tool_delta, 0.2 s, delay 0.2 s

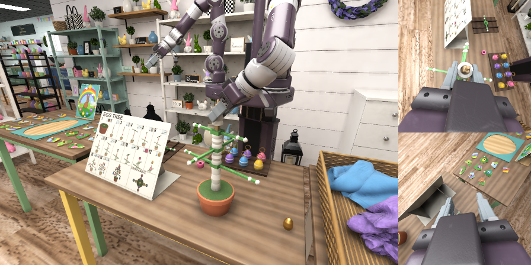R -284 45 1151, -71 66 -24, -33 0 94, 56. L 53 166 569, -52 72 46, 66 -1 75, 33. Base. Camera 1269, 0 36 93, 100 1 0

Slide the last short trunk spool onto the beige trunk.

R500500500 L488500512500500500467 B500500500
